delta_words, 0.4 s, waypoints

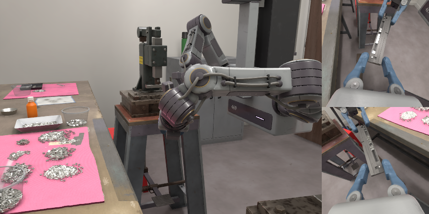R 54 239 869, -29 56 -78, -95 -7 30, 30. L 31 237 706, -2 57 82, 100 8 -3, 30. Base. Camera 1087, 0 24 97, 100 0 0

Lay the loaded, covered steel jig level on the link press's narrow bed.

R right 38 away 12 cw 5 close 30 L right 23 away 14 tipaway 1 cw 4 close 30 B500500500
